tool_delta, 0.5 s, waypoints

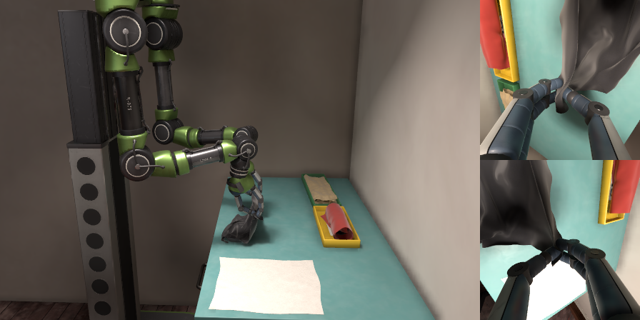R 54 570 1290, 47 88 -3, 88 -47 -5, 0, tips 0 -8 145, 12 2 146, -12 4 146. L 60 581 1491, 45 89 -3, -89 45 5, 0, tips 0 6 146, 12 -4 147, -12 -5 147. Base. Camera 1491, 0 28 96, 100 1 0

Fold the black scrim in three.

R499488420470500500500t500523487i500482490m500483491 L500512424531500500501t500474485i500519490m500519490 B500500500
